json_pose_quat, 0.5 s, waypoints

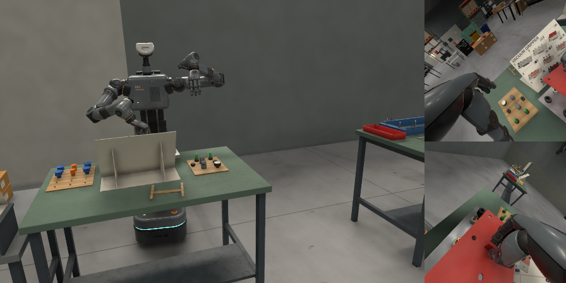R 552 -22 167, 0 0 -100, -8 100 0, 2, tips 17 37 123, 24 56 124, 6 55 124, -14 43 56. L 477 299 426, 0 0 -100, -100 0 0, 96, tips 17 13 122, 29 -106 123, 6 -107 125, -18 -107 121. Base. Camera 2417 166 692, -95 12 -29, 13 99 -4
{"right": {"position": [0.552, -0.022, 0.167], "rotation": [0.000, 0.042, -0.999, -0.001], "gripper": 0.002, "thumb": [0.017, 0.037, 0.123], "index": [0.024, 0.056, 0.124], "middle": [0.006, 0.055, 0.124], "ring": [-0.014, 0.043, 0.056]}, "left": {"position": [0.477, 0.299, 0.426], "rotation": [0.000, -0.707, 0.707, 0.001], "gripper": 0.096, "thumb": [0.017, 0.013, 0.122], "index": [0.029, -0.106, 0.123], "middle": [0.006, -0.107, 0.125], "ring": [-0.018, -0.107, 0.121]}, "base": [0.000, 0.000, 0.000]}

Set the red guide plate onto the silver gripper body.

{"right": {"position": [0.563, -0.010, 0.144], "rotation": [-0.002, 0.096, -0.995, -0.003], "gripper": 0.000, "thumb": [0.020, 0.059, 0.114], "index": [0.023, 0.042, 0.119], "middle": [0.006, 0.045, 0.119], "ring": [-0.013, 0.042, 0.057]}, "left": {"position": [0.476, 0.299, 0.426], "rotation": [0.000, -0.707, 0.707, 0.000]}}
